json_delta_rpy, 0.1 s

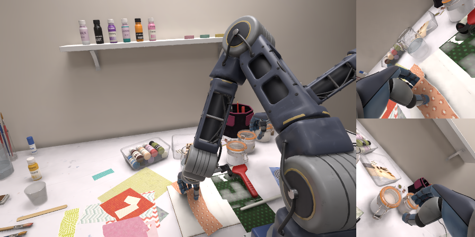R 651 -24 908, 26 5 -96, 97 0 26, 35, tips 12 15 105, 18 63 105, 3 63 105, -10 64 102. L 540 271 781, -2 -8 -100, -97 -23 4, 35, tips 12 -15 105, 18 -62 107, 4 -63 106, -12 -60 104. Camera -9 422 1286, 91 -19 -38, -22 -97 -5

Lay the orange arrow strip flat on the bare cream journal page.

{"left": {"grip": 0.61, "middle": {"middle_x": 0.0, "middle_y": -1.5, "middle_z": 0.0}, "ring": {"ring_x": 0.5, "ring_y": -1.4, "ring_z": -1.1}}}
